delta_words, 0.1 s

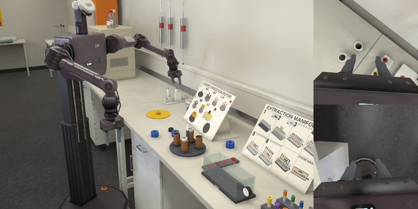R -234 667 1413, 0 100 0, -84 0 -54, 53. L 156 674 2564, 22 91 34, 84 0 -54, 52. Base. Camera 810, -1 32 95, 100 2 0

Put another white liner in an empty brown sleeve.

R right 0 tipaway 0 L down 17 away 37 tipaway 2 ccw 3 tipright 1 B500500500
